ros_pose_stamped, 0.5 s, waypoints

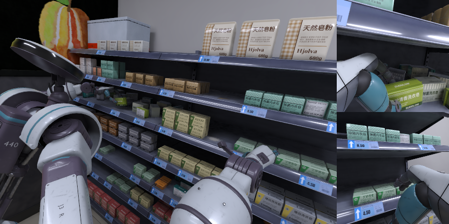R 530 -727 1165, 73 26 -63, 63 -60 49, 119, tips 21 -14 152, 30 130 154, 6 130 155. L 711 321 1196, 32 -70 -64, -92 -5 -40, 34, tips 21 -30 153, 29 -87 154, 6 -82 154. Base. Camera -184 -778 1501, 80 54 -26, 57 -81 10
right_pose: {position: {x: 0.5299, y: -0.7271, z: 1.1646}, orientation: {x: 0.788, y: 0.440, z: 0.424, w: 0.073}}
right_gripper: {position: 0.1190}
right_thumb: {thumb_x: 0.0213, thumb_y: -0.0136, thumb_z: 0.1519}
right_index: {index_x: 0.0299, index_y: 0.1296, index_z: 0.1536}
right_middle: {middle_x: 0.0058, middle_y: 0.1303, middle_z: 0.1545}
left_pose: {position: {x: 0.7114, y: 0.3209, z: 1.1955}, orientation: {x: 0.600, y: -0.679, z: 0.405, w: 0.125}}
left_gripper: {position: 0.0344}
left_thumb: {thumb_x: 0.0212, thumb_y: -0.0299, thumb_z: 0.1530}
left_index: {index_x: 0.0294, index_y: -0.0870, index_z: 0.1539}
left_middle: {middle_x: 0.0057, middle_y: -0.0823, middle_z: 0.1541}
base: {forward: 0.0000, left: 0.0000, turn_left: 0.000}

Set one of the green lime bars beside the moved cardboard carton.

right_pose: {position: {x: 0.5299, y: -0.7273, z: 1.1646}, orientation: {x: 0.788, y: 0.440, z: 0.425, w: 0.072}}
right_thumb: {thumb_x: 0.0212, thumb_y: -0.0135, thumb_z: 0.1519}
right_index: {index_x: 0.0300, index_y: 0.1295, index_z: 0.1536}
right_middle: {middle_x: 0.0057, middle_y: 0.1302, middle_z: 0.1545}
left_pose: {position: {x: 0.7143, y: 0.2428, z: 1.1805}, orientation: {x: 0.638, y: -0.696, z: 0.317, w: 0.093}}
left_gripper: {position: 0.0194}
left_thumb: {thumb_x: 0.0247, thumb_y: -0.0548, thumb_z: 0.1460}
left_index: {index_x: 0.0300, index_y: -0.0747, index_z: 0.1510}
left_middle: {middle_x: 0.0064, middle_y: -0.0735, middle_z: 0.1512}
